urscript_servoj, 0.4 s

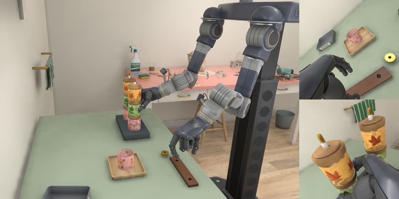R joints -14 27 -43 77 -40 -72 139, 578 54 937, 69 44 -57, 54 -84 0, 51, tips 15 14 124, 24 80 126, 6 80 125, -10 40 63, -21 39 57. L joints 13 18 27 93 16 -81 -41, 477 390 881, 0 0 -100, -100 2 0, 51, tips 15 -13 124, 24 -80 125, 6 -79 125, -10 -40 66, -21 -40 59. Torso joints 643. Base. Camera 838 1118 1344, -28 -91 -32, -96 28 3
servoj([-0.2428, 0.4704, -0.7423, 1.3415, -0.7060, -1.2570, 2.4270]) # right
rq_move(119) # right
set_thumb([0.015, 0.014, 0.124]) # right
set_index([0.024, 0.080, 0.126]) # right
set_middle([0.006, 0.080, 0.125]) # right
set_ring([-0.010, 0.040, 0.063]) # right
set_little([-0.021, 0.039, 0.057]) # right
servoj([0.2289, 0.3224, 0.4735, 1.6196, 0.2748, -1.4165, -0.7102]) # left
rq_move(119) # left
set_thumb([0.015, -0.013, 0.124]) # left
set_index([0.024, -0.080, 0.125]) # left
set_middle([0.006, -0.079, 0.125]) # left
set_ring([-0.010, -0.040, 0.066]) # left
set_little([-0.021, -0.040, 0.059]) # left
set_torso([0.643])
set_base([0.000, 0.000, 0.0000])

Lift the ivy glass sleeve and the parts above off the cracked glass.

servoj([-0.2380, 0.4659, -0.7416, 1.3475, -0.7079, -1.2557, 2.4234]) # right
rq_move(159) # right
set_thumb([0.018, 0.048, 0.116]) # right
set_index([0.022, 0.062, 0.123]) # right
set_middle([0.005, 0.060, 0.120]) # right
set_ring([-0.010, 0.041, 0.059]) # right
set_little([-0.021, 0.040, 0.054]) # right
servoj([0.2244, 0.3207, 0.4716, 1.6212, 0.2732, -1.4144, -0.7046]) # left
rq_move(118) # left
set_index([0.024, -0.079, 0.125]) # left
set_middle([0.006, -0.080, 0.125]) # left
set_little([-0.021, -0.039, 0.059]) # left
set_base([0.000, 0.000, -0.0003])
